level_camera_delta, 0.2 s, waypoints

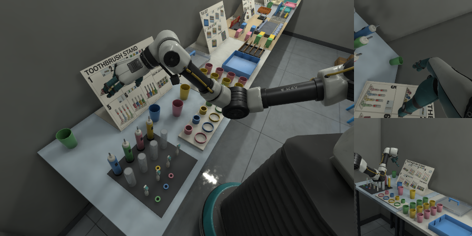R -162 395 466, -43 86 29, -73 -15 -67, 96, tips 15 -12 123, 23 106 124, 6 106 125, -10 40 66, -21 39 60. Base. Camera 643, 6 76 65, 100 -8 0

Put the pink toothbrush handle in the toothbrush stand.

R501505482487518490500t500500500i500500500r500500500l500500500 B500500500
